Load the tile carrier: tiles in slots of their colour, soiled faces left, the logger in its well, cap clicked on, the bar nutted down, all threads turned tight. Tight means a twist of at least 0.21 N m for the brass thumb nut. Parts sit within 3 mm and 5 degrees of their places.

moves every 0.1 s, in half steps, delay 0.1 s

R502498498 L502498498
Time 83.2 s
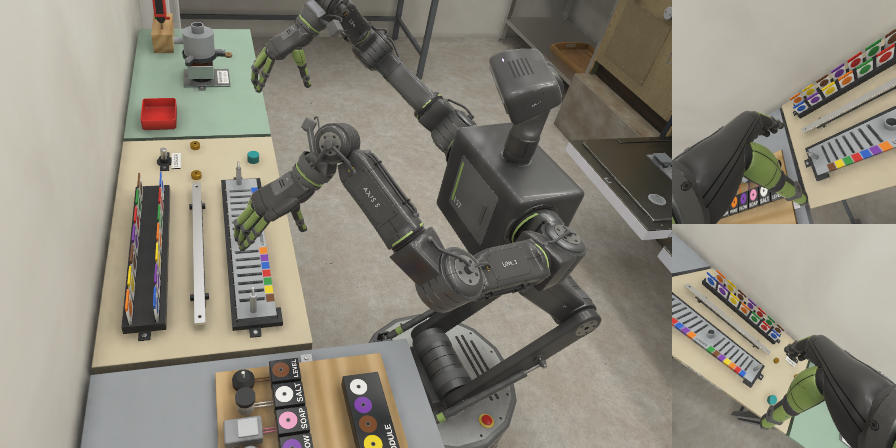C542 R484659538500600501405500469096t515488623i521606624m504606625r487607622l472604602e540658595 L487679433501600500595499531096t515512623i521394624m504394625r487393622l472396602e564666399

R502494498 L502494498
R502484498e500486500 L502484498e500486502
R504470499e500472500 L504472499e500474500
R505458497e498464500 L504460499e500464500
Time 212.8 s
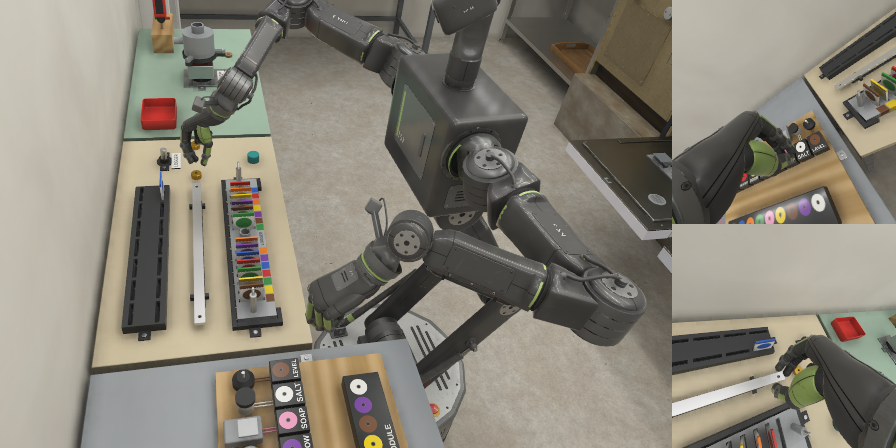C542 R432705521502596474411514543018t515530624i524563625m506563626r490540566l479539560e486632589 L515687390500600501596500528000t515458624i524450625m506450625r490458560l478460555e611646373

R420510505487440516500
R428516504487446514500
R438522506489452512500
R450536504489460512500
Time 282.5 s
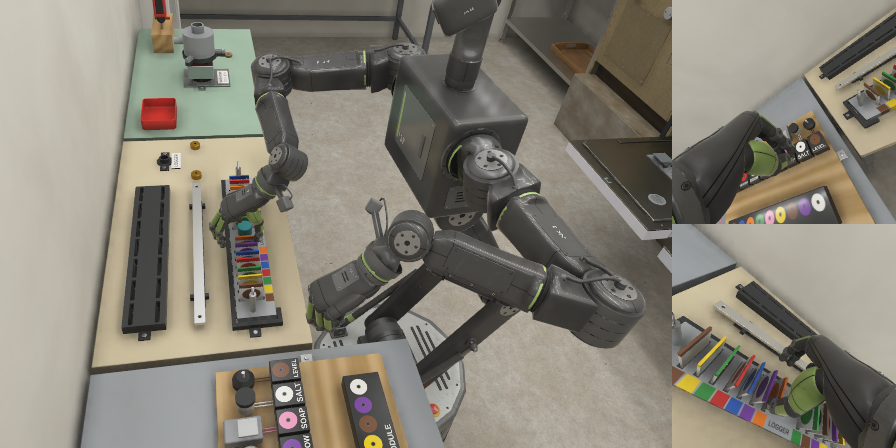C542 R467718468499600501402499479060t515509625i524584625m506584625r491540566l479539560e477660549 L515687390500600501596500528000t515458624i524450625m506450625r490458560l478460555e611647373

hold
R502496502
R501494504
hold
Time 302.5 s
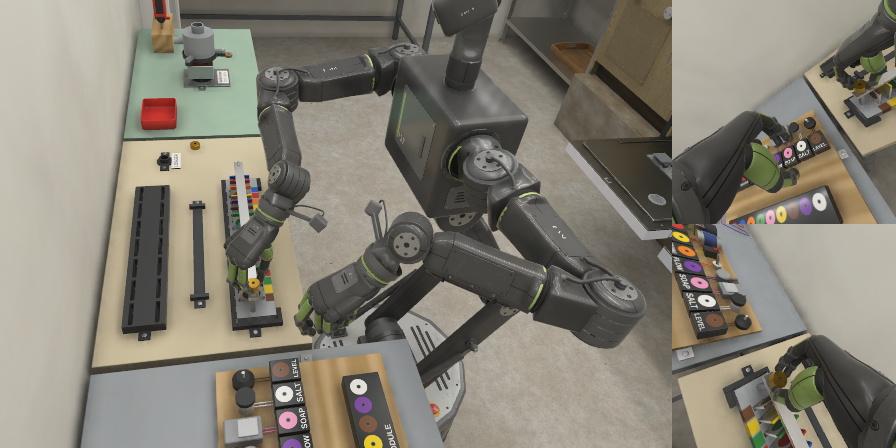C542 R478710429499600500432499427020t515526624i524561626m506561625r489543555l478542551e482655524 L515687389500600500596500528045t515483624i523424625m506423625r490460566l479461560e611647373

R502508502
R502506502
hold
R502498502
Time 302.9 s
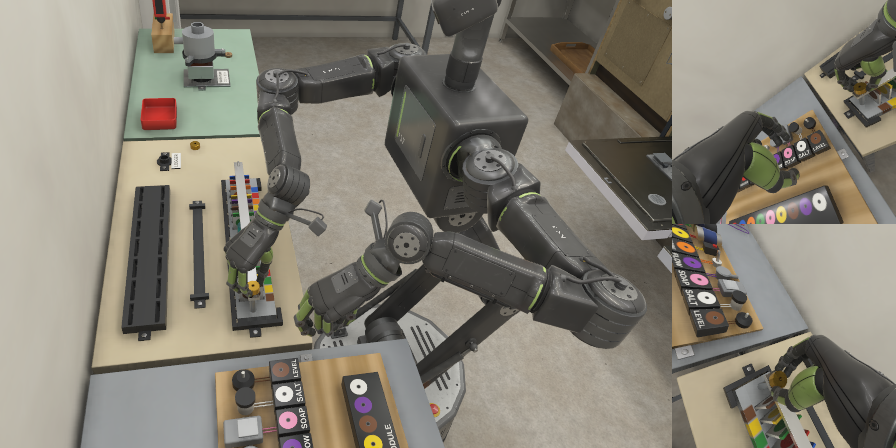C542 R478712429499600500432499427020t515526624i524561626m506561625r489543555l478542551e482656524 L515687389500600500596500528045t515483624i523424625m506423625r490460566l479461560e611647373

hold
R502498502
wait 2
Rt501508498i499494498m500498499
R502496502t500499500i500499500m500499500
R502494502t500498500i500502500m500502500
R501488506500502500500t500496500i500504500m500504500
R495468524500512500500t500491500i500513500m500513500r500499502l500499501
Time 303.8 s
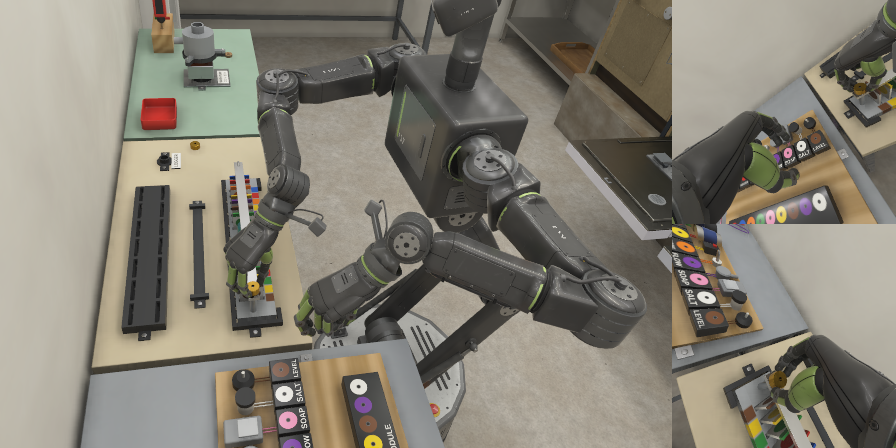C542 R478712429499600500432499427023t515524625i524562626m506562626r489543555l478542551e482656524 L515687389500600500596500528045t515483624i523424625m506423625r490460566l479461560e611647373

R485452546500524500500t500488500i500520499m500518500r501496504l501497503
R472464578500524500500t500493500i499515499m500513500r500499505l501498506e481486555
R460486608500520500500i500505500r500499503l501498505
R456498620500518500500i500499500r500501504l500500502
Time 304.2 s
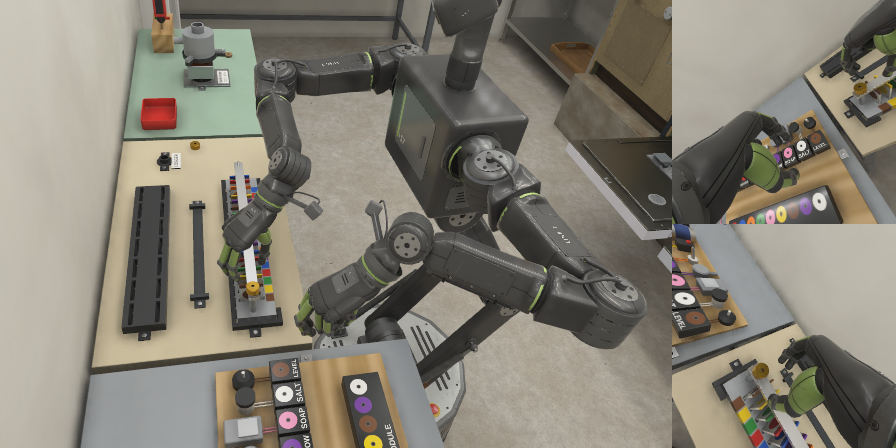C542 R475705438499600500422499437051t515514625i524581625m506579626r490541559l478540554e479653531 L515687389500600500596500528045t515483624i523424625m506423625r490460566l479461560e611647373

R456498622500516498500t500501500i500498500r500500503l500500502
R456498620500516498500r500501503
R458498618502516500500i500499500r500500502
R458498618502516500500r500500502l501500502
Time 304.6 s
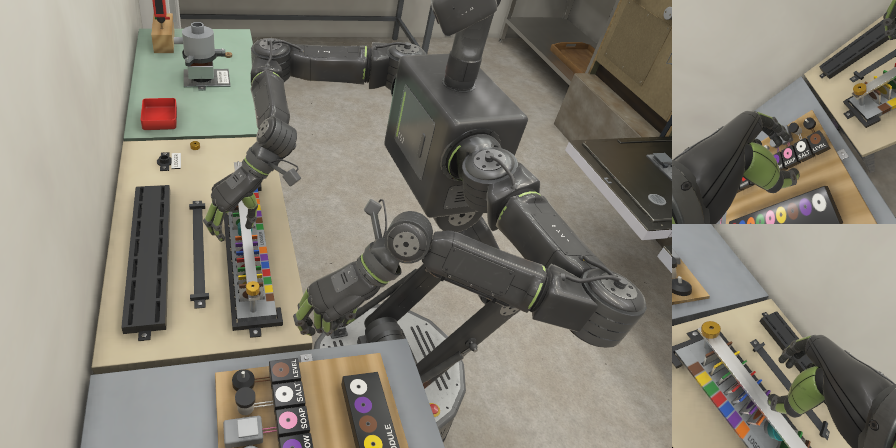C542 R464705465500600500415499448051t515514624i524580625m506580626r490541563l478539558e476652556 L515687390500600500596500528045t515483624i523424625m506423625r490460566l479461560e611646373

R456498620500516500500
R456498620500516500500r500499501
R456498620500516500500
R456498620502518500500
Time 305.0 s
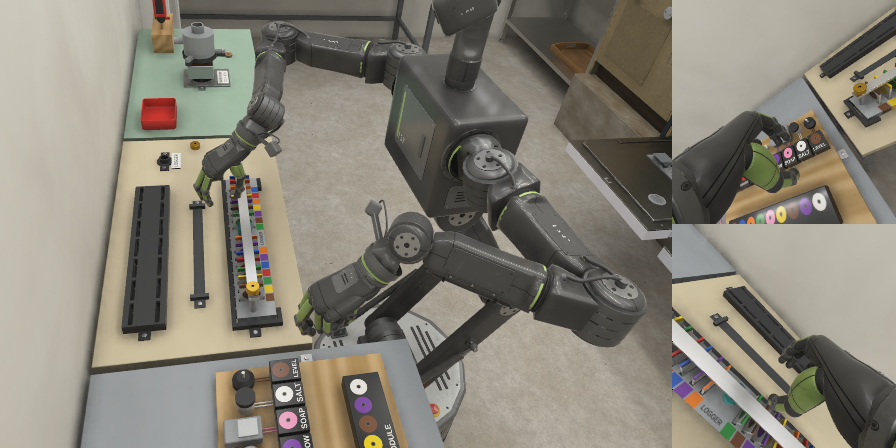C542 R454705491499600500409499459050t515514624i524579625m506580626r490541565l479539559e480652579 L515687389500600500596500528045t515483624i523424625m506423625r490460566l479461560e611646373

R456498618502516500500
R456498618500516500500
R456498618500518500500
R456498620500516500500
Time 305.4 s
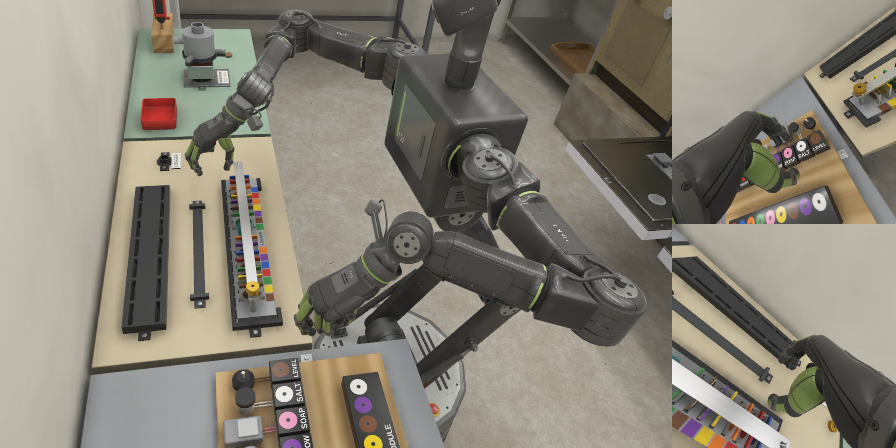C542 R444705517499600500404499471050t515514624i524579625m506580626r490540566l479539559e490651599 L515687389500600500596500528045t515483624i523424625m506423625r490460566l479461560e611646374

R456498620500516500500
R456498620500516500500
R456502618500516500500
R457512614500516500500
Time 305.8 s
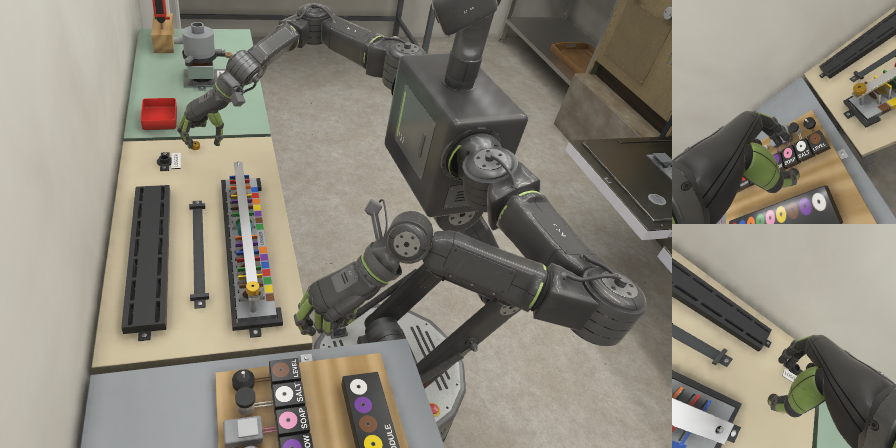C542 R433705543500600500401500483050t515514624i524579625m506580626r490540566l479539559e501651612 L515687390500600500596500528045t515483624i523424625m506423625r490460566l479461560e611646373

R460528610500514500500
R464556599502512500500
R471576586502510502500
R479578565e500512500
